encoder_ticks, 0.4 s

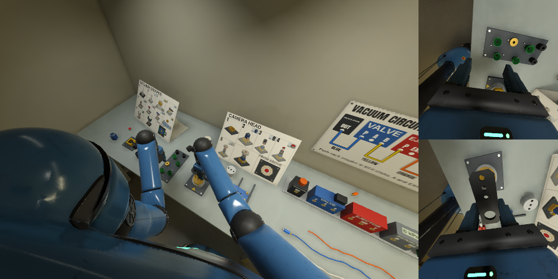R joints -51 37 61 0 -98 146, 438 227 162, 0 0 -100, 100 -9 0, 44. L joints 40 7 105 0 -112 -135, 378 466 152, 0 0 -100, 100 -9 0, 71. Torso joints 830. Base. Camera 99 34 901, 57 28 -77, 44 -90 0
1467,2472,2739,2046,935,3712,44,2503,2129,3245,2048,769,508,71,830,0,0,2048

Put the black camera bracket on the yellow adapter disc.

1469,2473,2717,2052,958,3716,34,2504,2129,3246,2048,769,508,71,830,0,0,2048
